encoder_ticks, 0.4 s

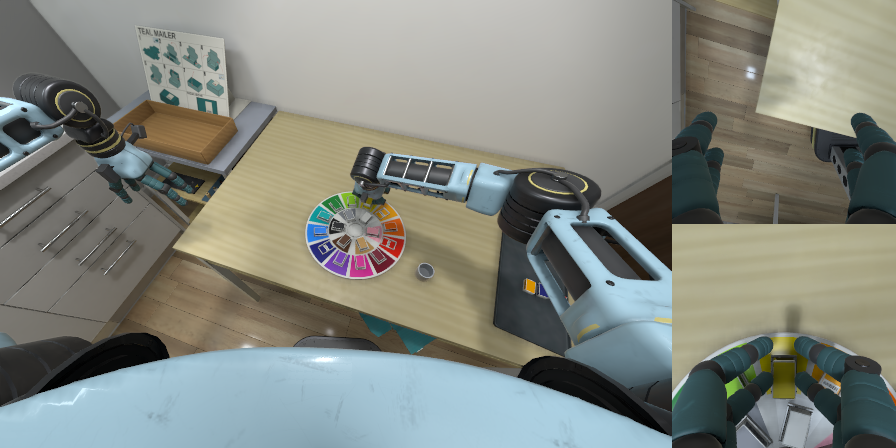R joints 76 17 -99 76 -127 73 2, 582 -85 51, 39 -17 -91, -38 -92 0, 17, tips 19 -17 131, 19 17 131, -19 17 131, -19 -18 131. L joints 107 81 -108 99 -88 88 -73, 439 444 195, 0 0 -100, 0 -100 0, 112, tips 19 66 131, 19 -66 131, -19 -66 131, -19 66 131. Torso joints 678. Base. Camera 122 5 610, 52 3 -85, 5 -100 0
2907,2247,919,2916,603,2877,2068,17,19,-17,131,19,17,131,-19,17,131,-19,-18,131,3265,2974,818,3169,1049,3053,1214,112,19,66,131,19,-66,131,-19,-66,131,-19,66,131,678,0,0,2048

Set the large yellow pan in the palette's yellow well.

2893,2237,910,2896,592,2861,2069,18,19,-17,131,19,17,131,-19,11,130,-19,-11,129,3265,2974,818,3170,1049,3053,1214,112,19,66,131,19,-66,131,-19,-66,131,-19,66,131,678,0,0,2048
